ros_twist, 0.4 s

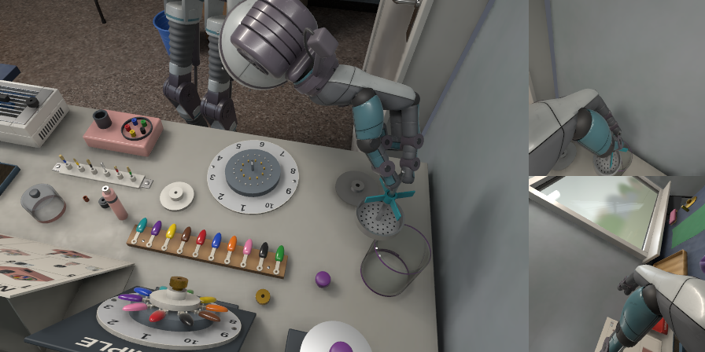R 657 -81 360, 69 73 5, 73 -68 -13, 119, tips 21 -14 152, 30 130 154, 6 130 155. L 481 795 267, 40 59 -70, 86 -51 6, 0, tips 21 -47 153, 24 -70 155, 9 -56 79. Base. Camera 833 797 670, -50 -31 -81, -53 85 0

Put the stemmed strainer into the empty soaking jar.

right_twist: {linear: {x: 0.000, y: 0.000, z: 0.000}, angular: {x: 0.00, y: 0.00, z: 0.00}}
right_gripper: {position: 0.119}
right_thumb: {thumb_x: 0.000, thumb_y: 0.000, thumb_z: 0.000}
right_index: {index_x: 0.000, index_y: 0.000, index_z: 0.000}
right_middle: {middle_x: 0.000, middle_y: 0.000, middle_z: 0.000}
left_twist: {linear: {x: 0.026, y: 0.109, z: -0.029}, angular: {x: 0.00, y: 0.00, z: 0.00}}
left_gripper: {position: 0.000}
left_thumb: {thumb_x: 0.000, thumb_y: 0.000, thumb_z: 0.000}
left_index: {index_x: 0.000, index_y: 0.000, index_z: 0.000}
left_middle: {middle_x: 0.000, middle_y: 0.000, middle_z: 0.000}
cmd_vel: {linear: {x: 0.000, y: 0.000}, angular: {z: 0.000}}
